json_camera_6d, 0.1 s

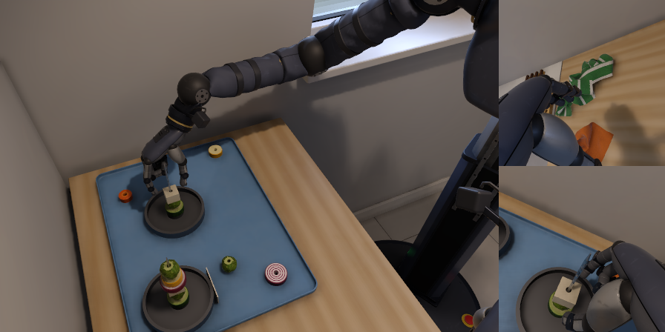R -182 43 897, 12 86 50, -92 28 -26, 32, tips 15 14 125, 15 79 126, 7 43 70, -10 39 61, -22 40 55. L 240 238 457, 0 68 73, 67 -55 51, 96, tips 15 12 123, 21 -106 124, 4 -106 125, -13 -107 122, -28 -104 102. Base. Camera 1642, 0 -68 -73
{"right": {"position": [-0.182, 0.043, 0.897], "rotation": [0.367, 0.430, -0.825, -0.922, 0.283, -0.263], "gripper": 0.032, "thumb": [0.015, 0.014, 0.125], "index": [0.015, 0.079, 0.126], "middle": [0.007, 0.043, 0.070], "ring": [-0.010, 0.039, 0.061], "little": [-0.022, 0.040, 0.055]}, "left": {"position": [0.240, 0.238, 0.457], "rotation": [-0.745, -0.488, 0.455, 0.667, -0.547, 0.506], "gripper": 0.096, "thumb": [0.015, 0.012, 0.123], "index": [0.021, -0.106, 0.124], "middle": [0.004, -0.106, 0.125], "ring": [-0.013, -0.107, 0.122], "little": [-0.028, -0.104, 0.102]}, "base": [0.000, 0.000, 0.000]}

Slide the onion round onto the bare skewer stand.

{"right": {"position": [-0.179, 0.023, 0.900], "rotation": [0.367, 0.429, -0.825, -0.922, 0.284, -0.263], "gripper": 0.039, "thumb": [0.015, 0.009, 0.125], "index": [0.015, 0.084, 0.126], "middle": [0.006, 0.043, 0.073], "ring": [-0.010, 0.039, 0.063], "little": [-0.022, 0.041, 0.057]}, "left": {"position": [0.240, 0.237, 0.457], "rotation": [-0.745, -0.488, 0.454, 0.667, -0.547, 0.507], "gripper": 0.096, "thumb": [0.015, 0.012, 0.123], "index": [0.021, -0.106, 0.124], "middle": [0.004, -0.106, 0.125], "ring": [-0.013, -0.107, 0.122], "little": [-0.028, -0.104, 0.102]}, "base": [0.000, 0.000, 0.000]}
